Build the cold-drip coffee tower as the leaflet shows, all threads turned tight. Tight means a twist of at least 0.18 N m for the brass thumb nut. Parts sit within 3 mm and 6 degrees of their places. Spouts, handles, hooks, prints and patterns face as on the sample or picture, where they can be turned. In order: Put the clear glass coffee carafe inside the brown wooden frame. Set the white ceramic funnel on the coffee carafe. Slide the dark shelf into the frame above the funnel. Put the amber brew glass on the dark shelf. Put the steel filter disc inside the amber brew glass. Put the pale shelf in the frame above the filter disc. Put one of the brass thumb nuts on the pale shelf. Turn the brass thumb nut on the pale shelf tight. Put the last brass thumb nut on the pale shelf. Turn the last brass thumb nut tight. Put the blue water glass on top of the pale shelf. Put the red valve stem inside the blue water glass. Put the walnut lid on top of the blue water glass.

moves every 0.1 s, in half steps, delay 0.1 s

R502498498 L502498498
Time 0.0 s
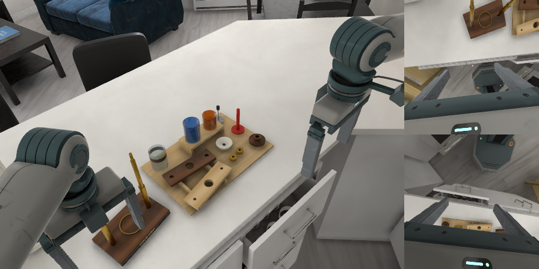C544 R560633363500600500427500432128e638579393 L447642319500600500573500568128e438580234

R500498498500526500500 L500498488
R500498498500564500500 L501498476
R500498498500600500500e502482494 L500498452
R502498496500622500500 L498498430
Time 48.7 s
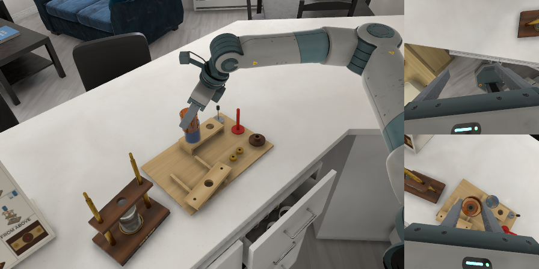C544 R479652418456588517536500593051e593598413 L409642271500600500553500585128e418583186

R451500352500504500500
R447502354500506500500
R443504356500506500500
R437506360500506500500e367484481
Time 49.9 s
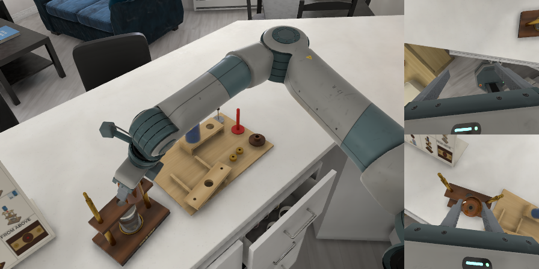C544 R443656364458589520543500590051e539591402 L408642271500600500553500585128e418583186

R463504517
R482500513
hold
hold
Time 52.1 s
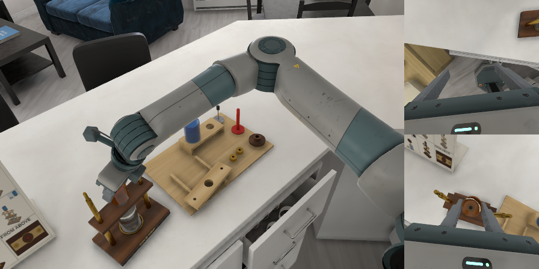C544 R434662367458588520544500590051e534596400 L409642271500600500553500585128e418583186

R504522498
hold
R504504500
hold
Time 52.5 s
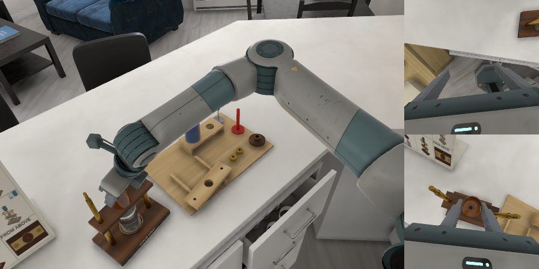C544 R434666367458588520544500590051e533597400 L409642271500600500553500585128e418583186

hold
hold
R502500500500500500516
hold
hold
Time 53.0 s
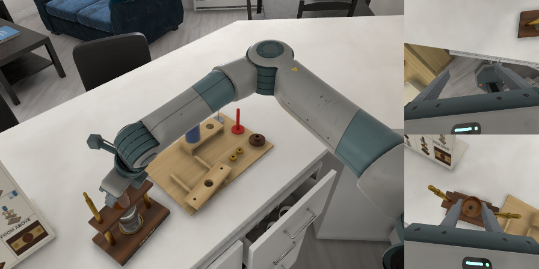C544 R434666367458588520544500590066e534598400 L409642271500600500553500585128e418583186

hold
R504494498
R510478496
R522458495
R546430494
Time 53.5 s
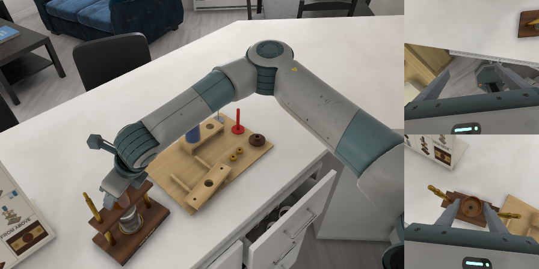C544 R435666367458588520544500590067e534597400 L409642271500600500553500585128e418583186

R572414494
R602420506e577456529
R623442522e599468535
R626472552500502498500e619488542
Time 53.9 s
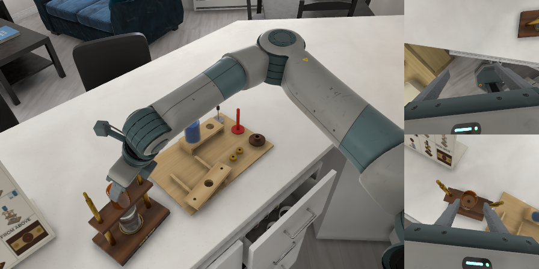C544 R443655366457588520544500590067e541591403 L408642271500600500553500585128e418583186

R619498582500502498469e633510545 Le500496506
R602516610e637526541
R590524625500502500500e635532533
R579528633
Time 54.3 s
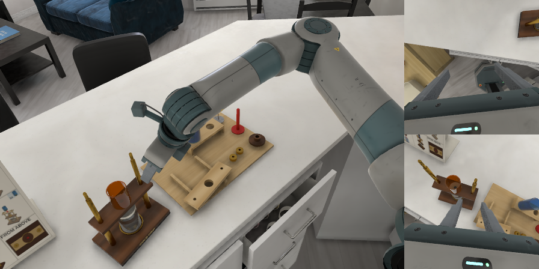C544 R461652376458588521544500590038e560591410 L409642271500600500553500585128e419582186

R571530637500502500500
R567532638
R561532640500504498500
R559532640e588526503
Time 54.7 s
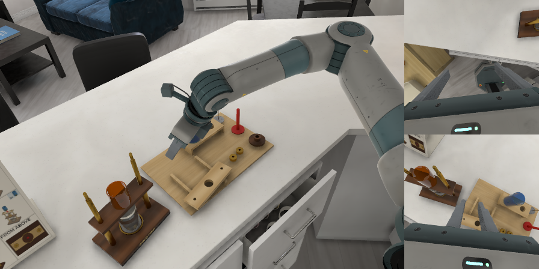C544 R472657397458588521545500589036e581597413 L409642271500600500553500585128e419582186

R557534642e574520499
R555534642502502500500
R555534642
R553532644502504502500
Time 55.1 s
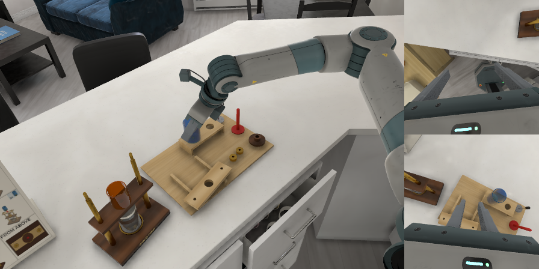C544 R482663422459589521546500589036e596601413 L409642271500600500553500585128e419582186

R553532644
R551534642
R551536642502502500500e512510498
R551538642502502500500
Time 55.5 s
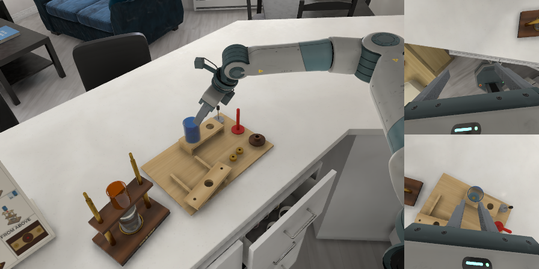C544 R489668442458588522547500588036e601604413 L409642271500600500553500585128e419582186

R553540640502504500500
R551540636
R548540626
R539536601
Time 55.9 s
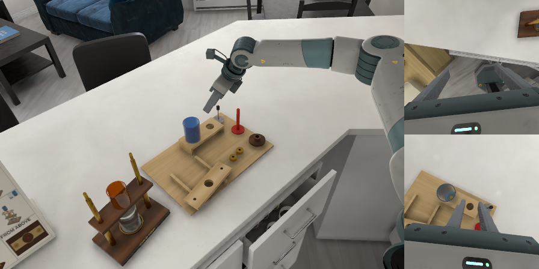C544 R497675464459588522548500588036e602606413 L409642271500600500553500585128e419582186

R529532575502502500500
R520524547
R513516526
hold
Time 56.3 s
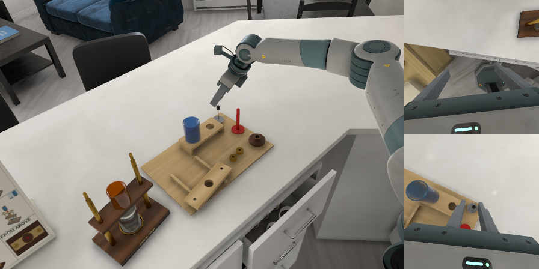C544 R502681478459588523549500587036e598609413 L409642271500600500553500585128e419582186

hold
hold
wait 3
R498496494
hold
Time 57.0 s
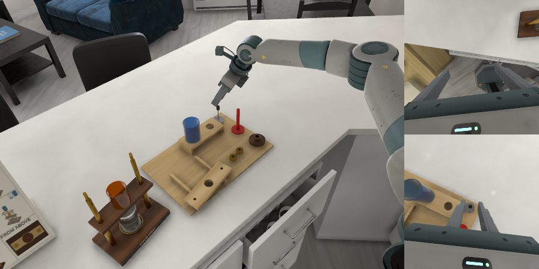C544 R503682480459588523549500587036e598610413 L409642271500600500553500585128e419582186

R498496494
hold
hold
hold
R500510496
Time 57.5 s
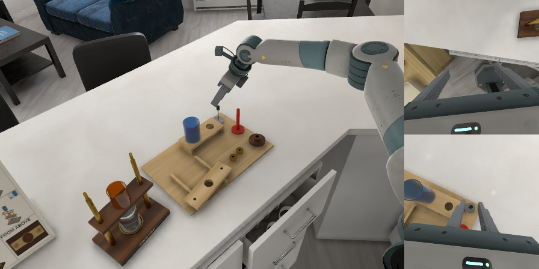C544 R502682479459588523549500587036e598610413 L409642271500600500553500585128e419582186

R500522496
R500536498
R500538498
R500534498
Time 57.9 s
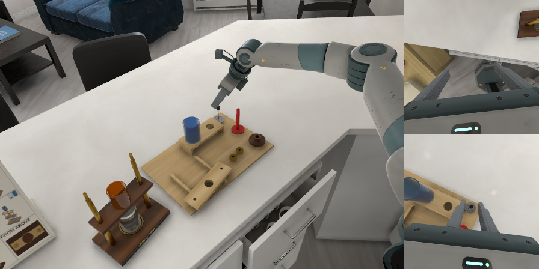C544 R502686479459588523549500587036e597611413 L409642271500600500553500585128e419582186

R500524496
R500514496
hold
hold
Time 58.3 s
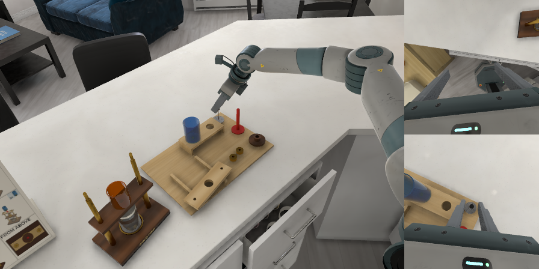C544 R502690479459588523549500587036e597613413 L409642271500600500553500585128e419582186

hold
R500498498500500500472
hold
hold
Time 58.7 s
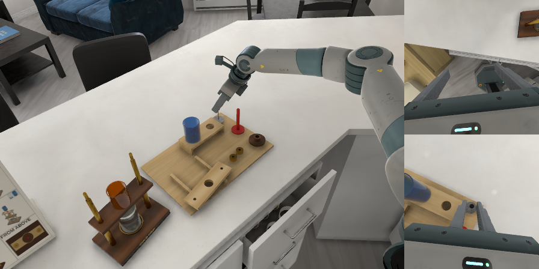C544 R502690479459588523549500587014e597613413 L409642271500600500553500585128e419582186

hold
R502492496
R502476496
R500450492
R497414480500496500500
